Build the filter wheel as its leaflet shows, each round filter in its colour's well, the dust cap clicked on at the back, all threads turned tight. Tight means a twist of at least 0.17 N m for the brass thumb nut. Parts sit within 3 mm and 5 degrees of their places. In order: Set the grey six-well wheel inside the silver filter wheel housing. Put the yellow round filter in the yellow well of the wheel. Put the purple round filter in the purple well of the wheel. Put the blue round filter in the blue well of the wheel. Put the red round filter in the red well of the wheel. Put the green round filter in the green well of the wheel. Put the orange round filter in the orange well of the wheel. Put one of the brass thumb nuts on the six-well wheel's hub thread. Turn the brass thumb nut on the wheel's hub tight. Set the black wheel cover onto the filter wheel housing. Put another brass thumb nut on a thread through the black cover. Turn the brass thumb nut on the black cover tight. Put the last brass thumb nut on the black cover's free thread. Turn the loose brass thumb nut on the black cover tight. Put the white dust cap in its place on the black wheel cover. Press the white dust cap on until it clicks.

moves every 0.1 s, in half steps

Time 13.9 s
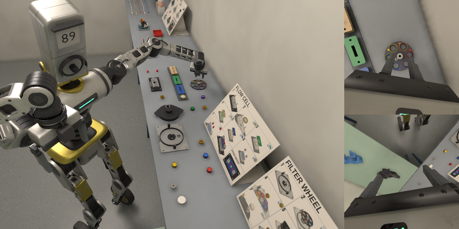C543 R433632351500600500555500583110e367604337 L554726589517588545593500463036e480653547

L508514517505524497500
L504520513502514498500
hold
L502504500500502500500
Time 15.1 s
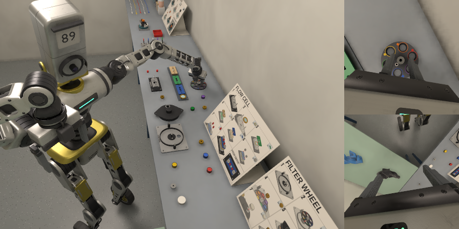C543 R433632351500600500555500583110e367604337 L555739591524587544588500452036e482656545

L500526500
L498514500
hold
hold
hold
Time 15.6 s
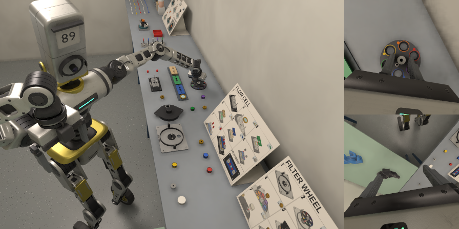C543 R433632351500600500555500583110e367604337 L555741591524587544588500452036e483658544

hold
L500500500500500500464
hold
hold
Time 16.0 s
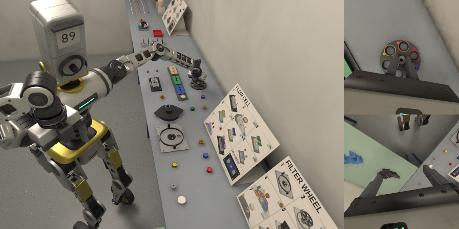C543 R433632351500600500555500583110e367604337 L555741591524587544588500452021e483658544

hold
L500488500
L500464500
L497440492500496500500
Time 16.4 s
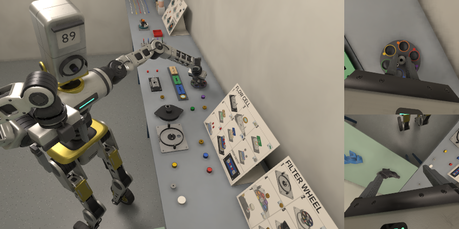C543 R433632351500600500555500583110e367604337 L555736591523587544588501452021e482656545

L490422474500492500500
L481430451500486500500
L470456427500478498500e465474519
L464480410500474500500
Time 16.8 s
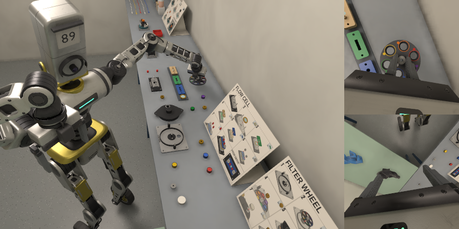C543 R433632351500600500555500583110e367604337 L550724578518586547593500464021e474648550

L463494404500472500500
L461500404500472500500
L459502403500472500500
L460502401498472502500
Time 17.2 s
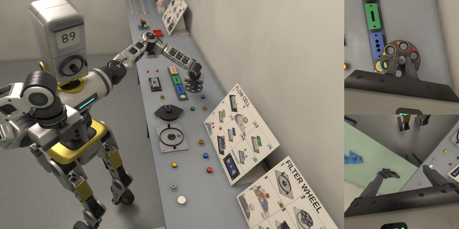C543 R433632351500600500555500583110e367604337 L541723557509586550599499484021e473647550

L460502399498472502500
L460502399500470502500
L460502399500470502500
L460502399500472500500
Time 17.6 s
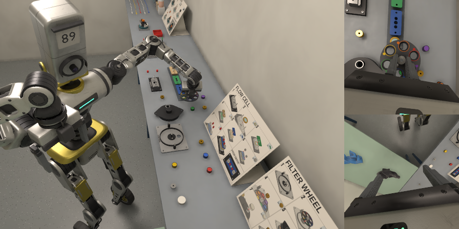C543 R433632351500600500555500583110e367604337 L533723535497586550600500506021e478651547

L460502401500472500500
L460502401498472502500
L462502400500472502500
L462500400500472500500
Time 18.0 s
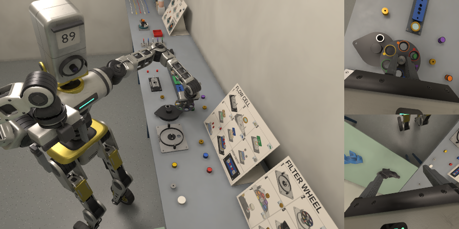C543 R433632351500600500555500583110e367604337 L524723513487586548596500527021e486657542

L460500401500472500500e542528458
L460500401500472500500
L461500402500470500500
L461500402500470502500
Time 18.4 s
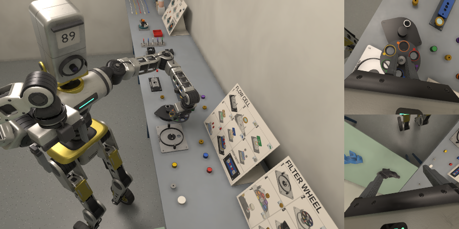C543 R433632351500600500555500583110e367604337 L515723491476586544588500548021e495664532

L461500402498472500500e536524443
L463500402498472500500e536508443
L463500406500474500500e537492441
L472508429500480500500e527492451
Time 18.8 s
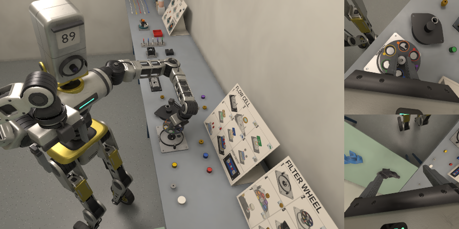C543 R433632351500600500555500583110e367604337 L508724470468587539577500564021e504667518

L487524464500488500500
L495528489
L498516498
hold
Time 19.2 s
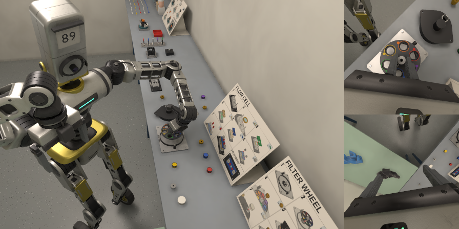C543 R433632351500600500555500583110e367604337 L506728467467587538575500567021e505668515

hold
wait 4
L500502500
L500506500500502500500
L500516500
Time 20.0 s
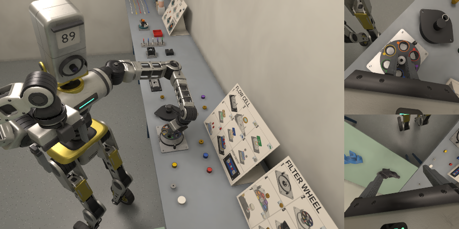C543 R433632351500600500555500583110e367604337 L506729467467587538575500566021e505668515

L500524500
L500528500
L500528500
L500528500
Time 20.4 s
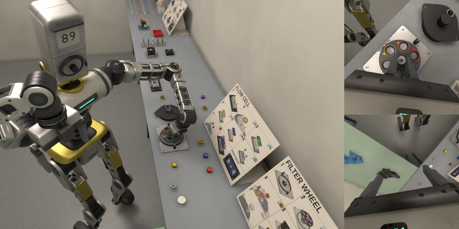C543 R433632351500600500555500583110e367604337 L506735467467586538575500566021e505670514

L500526500
L500514500
hold
hold
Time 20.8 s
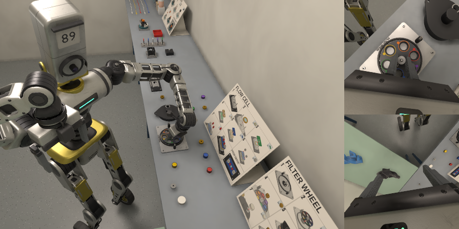C543 R433632351500600500555500583110e367604337 L506738467467587538575500566021e505672513

L500500500500500500511
hold
hold
hold
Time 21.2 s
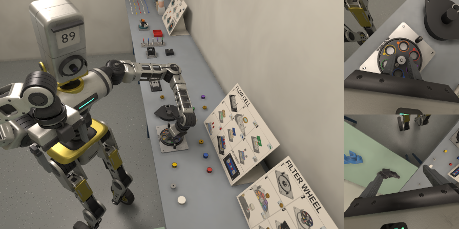C543 R433632351500600500555500583110e367604337 L506738467467587538575500566032e505672513

L500496500500500500508
L500476500
L501454496498498500500
L502446474495490495500
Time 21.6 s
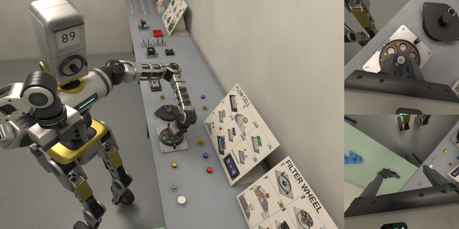C543 R433632351500600500555500583110e367604337 L506733467467587537575500566040e505670514

L503452452490482488500
L503472436486478486500
L504492430486474484500
L504502430486472482500
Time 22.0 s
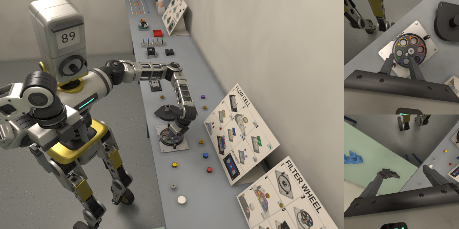C543 R433632351500600500555500583110e367604337 L507726454472593524563499578040e507669511

L504502428484474482500e510496475
L504502428486474482500e510498471
L506500430489474480500
L508502430489474478500
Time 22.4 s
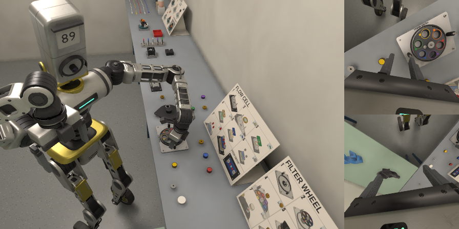C543 R433632351500600500555500583110e367604337 L508727438482598510546500589040e509669504

L508502430489474478500
L507502434491474480500
L506506440493476481500
L504520460496484487500
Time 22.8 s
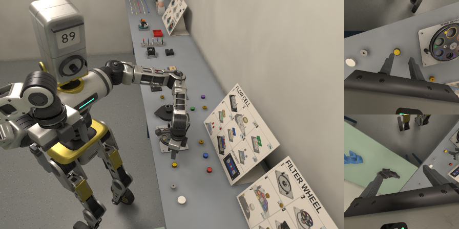C543 R433632351500600500555500583110e367604337 L510727424497600501528500596040e510671495

L503532480497492493500
L501524492
hold
L500500500
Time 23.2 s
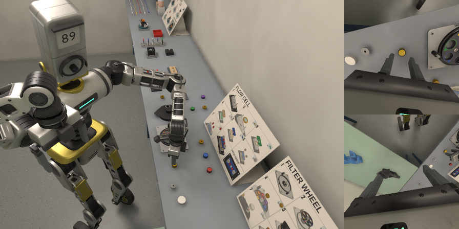C543 R433632351500600500555500583110e367604337 L510732421500600500524500597040e510673493

hold
hold
L500516500
L498534500
L498540500
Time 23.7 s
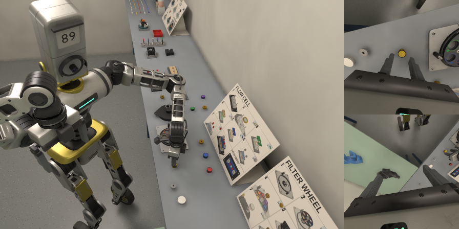C543 R433632351500600500555500583110e367604337 L510736421500600500524500597040e510675493

L500538500
L500532500
L500524500
L500512500500500498500
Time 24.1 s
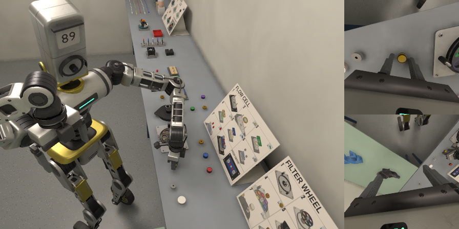C543 R433632351500600500555500583110e367604337 L510743421500600500524500597040e509678492

hold
hold
L500500500
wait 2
L500500500500500500460
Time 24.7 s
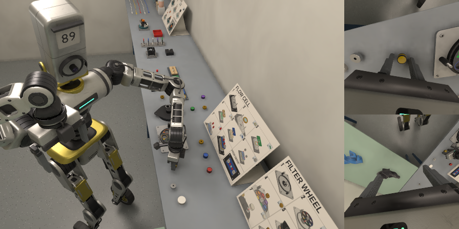C543 R433632351500600500555500583110e367604337 L510743421500600500524500597040e509678492

hold
hold
hold
L500488500
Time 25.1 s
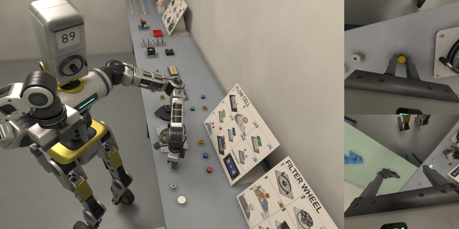C543 R433632351500600500555500583110e367604337 L510743421500600500524500597024e509678492

L500466500
L499442508500498500500
L493426523e508460525
L487432547500498502500
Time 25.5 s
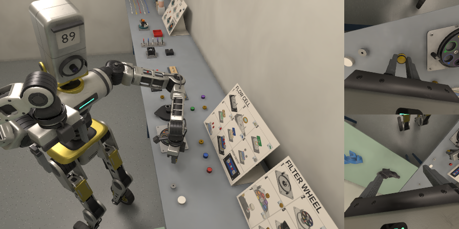C543 R433632350500600500555500583110e367604337 L510732423501600500524500597024e510673495

L479454574502496502500
L473478589502494500500
L472492595500494500500
L472500597500494500500
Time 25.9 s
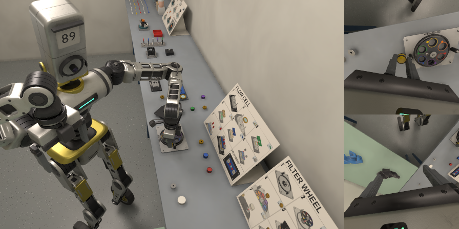C543 R433632351500600500555500583110e367604337 L504725441500600500520500598024e506668514

L472502597502494500500
L473508591502496502500
L477522579500496502500
L484536556
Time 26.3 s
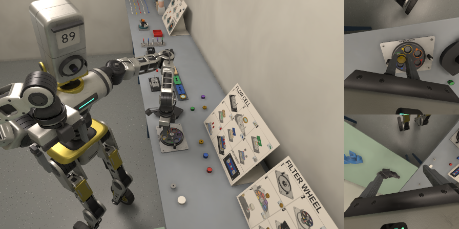C543 R433632351500600500555500583110e367604337 L498727461500600500516500599024e495662533

L492542525
L499534506
hold
L500502498
